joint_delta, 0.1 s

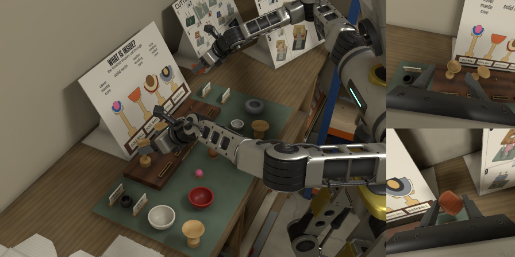R joints 100 90 -117 103 -132 51 68, 449 -556 97, 53 -38 -76, -58 -81 0, 56. L joints 94 7 -110 69 65 -31 -133, 627 -91 146, 61 -47 -64, -61 -79 0, 73. Torso joints 452. Base. Camera 576 841 992, -6 -76 -65, -100 7 0

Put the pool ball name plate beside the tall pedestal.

R500485521581474575564493 L495565489526495521488500 T501
